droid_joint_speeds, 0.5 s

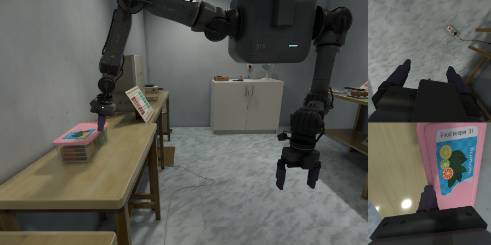R joints -36 114 -75 93 20 2 -77, 26 -770 108, 0 -26 -97, 0 -97 26, 0. L joints 8 -6 -38 86 -4 -96 42, 390 -37 14, 0 0 -100, 0 -100 0, 94. Torso joints 440. Base. Camera 962 -423 408, -96 4 -29, 5 100 -1

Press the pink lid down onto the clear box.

[0.00, 0.00, 0.00, 0.00, 0.00, 0.00, 0.00, 0.79, 0.00, 0.00, 0.00, 0.00, 0.00, 0.00, 0.00, 0.00, 0.000, 0.000, 0.000, 0.000]
